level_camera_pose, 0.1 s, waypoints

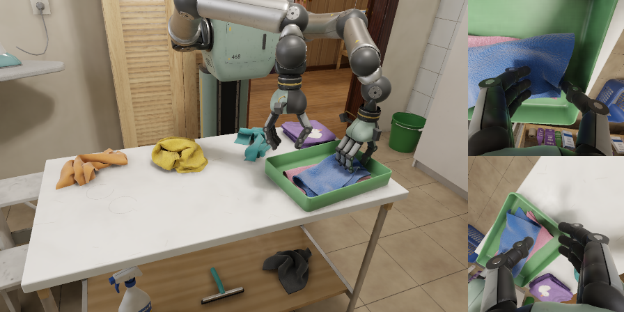R 156 426 793, 5 99 -12, -93 9 35, 41, tips 0 -30 145, 23 28 147, 0 28 147, -23 28 147. L 385 529 866, -3 100 -1, 91 3 42, 50, tips 0 35 145, 23 -33 147, 0 -33 146, -23 -33 147. Base. Camera 1374, 2 51 86, 100 -3 0
R539606448505599488407509535041t500500500i500500500m500500500r500500500 L596632467497600499591503542050t500500500i500500500m500500500r500500500 B500500500

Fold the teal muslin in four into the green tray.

R539606448505599488407509535040 L596632466496600499591504542050 B500500501
